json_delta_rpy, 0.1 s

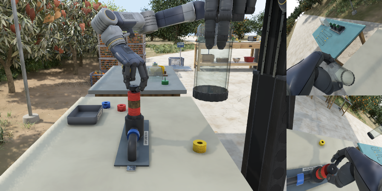R 514 7 194, 0 0 -100, -54 84 0, 35, tips 17 22 124, 24 73 125, 6 71 125, -10 42 57, -22 41 52. L 481 380 356, 0 0 -100, -55 -84 0, 50, tips 16 -13 124, 24 -78 125, 7 -78 125, -10 -43 56, -22 -41 51. Base. Camera 718 706 369, -31 -91 -27, -95 32 -1

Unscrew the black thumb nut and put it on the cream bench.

{"right": {"position": {"x": 0.5, "y": -0.8, "z": 0.4}, "rotation": {"roll": 0.3, "pitch": -0.3, "yaw": -10.7}, "grip": 0.39, "thumb": {"thumb_x": -0.3, "thumb_y": 1.7, "thumb_z": 0.0}, "ring": {"ring_x": 0.1, "ring_y": -0.2, "ring_z": 3.6}, "little": {"little_x": 0.8, "little_y": -1.4, "little_z": 2.5}}, "left": {"grip": 0.36}}
